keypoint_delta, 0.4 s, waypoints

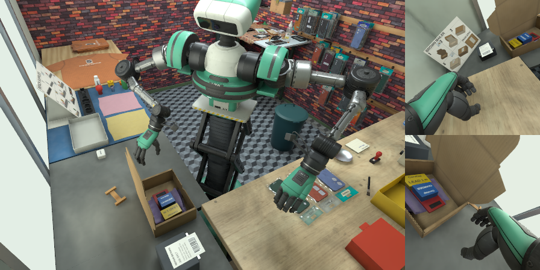R -225 759 761, 0 100 1, -67 1 -74, 69, tips 15 5 124, 21 89 125, 4 89 126, -12 89 121, -27 88 109. L 278 650 467, -2 100 9, 74 -5 67, 28, tips 15 -25 124, 21 -69 125, 4 -68 125, -12 -69 122, -28 -70 109. Base. Camera 869, 1 63 77, 100 -2 0

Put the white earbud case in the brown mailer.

R500500500503500502497500496t500500500i500500500m500500500l499503499 L500500499497501498503500504t500500500i500500500m500500500r500500500l500500500 B502507377
